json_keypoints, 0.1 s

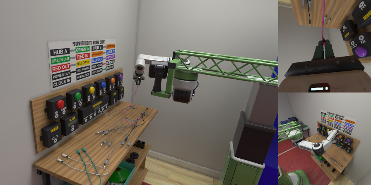R 755 -347 299, 21 -52 -83, 93 38 0, 11. Base. Camera 210 1095 753, 32 -89 -33, -92 -37 9
{"arm": {"points": [729.8, -284.3, 398.1, 741.0, -352.5, 298.8, 769.7, -340.8, 298.8]}, "base": [0.0, 0.0, 0.000]}

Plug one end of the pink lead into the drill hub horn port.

{"arm": {"points": [724.6, -316.5, 455.8, 753.0, -380.8, 358.1, 770.0, -370.2, 358.0]}}
